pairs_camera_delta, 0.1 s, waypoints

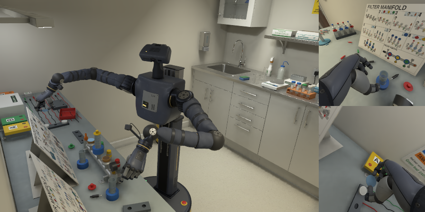R -723 33 1578, -5 93 37, -80 18 -57, 19, tips 16 22 107, 18 69 108, 6 44 69, -10 41 61, -21 40 55. L -160 297 1060, -58 76 30, -1 -38 93, 32, tips 15 -15 124, 15 -79 126, 7 -43 74, -10 -40 66, -21 -39 59. Base. Camera 793, 4 -93 -38

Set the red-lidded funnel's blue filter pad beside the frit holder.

R: position x=-25 y=+52 z=+44 rotation rx=+0.0 ry=-3.2 rz=-1.3 grip=-2 thumb thumb_x=+0 thumb_y=+1 thumb_z=-1 index index_x=+0 index_y=-2 index_z=+0 middle middle_x=+0 middle_y=+0 middle_z=+0 ring ring_x=+0 ring_y=+0 ring_z=+1 little little_x=+1 little_y=+0 little_z=+1 | L: position x=-1 y=+0 z=+0 rotation rx=+0.0 ry=+0.1 rz=+0.0 grip=+1 thumb thumb_x=+0 thumb_y=+0 thumb_z=+0 index index_x=+0 index_y=+0 index_z=+0 middle middle_x=+0 middle_y=+0 middle_z=+0 ring ring_x=+0 ring_y=+0 ring_z=+0 little little_x=+0 little_y=+0 little_z=+0 | base forward=+0 left=+0 turn_left=+0.0
